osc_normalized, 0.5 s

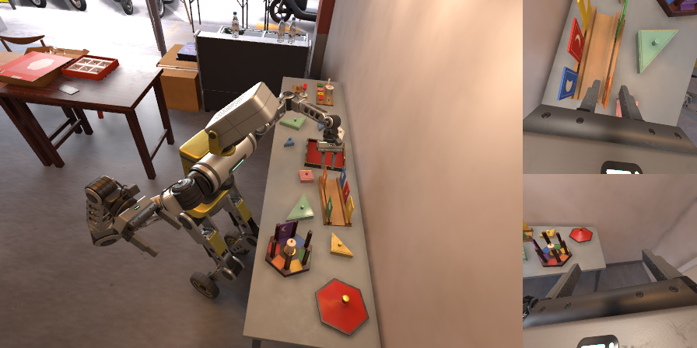R 179 -427 404, 90 8 -43, 26 -89 37, 110. L 385 345 152, 26 -39 -88, -87 -49 -4, 35. Base. Camera 575 -647 1071, -33 61 -72, 85 52 4

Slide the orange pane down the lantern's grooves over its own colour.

[0.000, 0.000, 0.000, 0.000, 0.000, 0.000, -1.00, 0.007, 0.005, -0.260, 0.000, -0.001, -0.006, 0.69, 0.000, 0.000, 0.000]
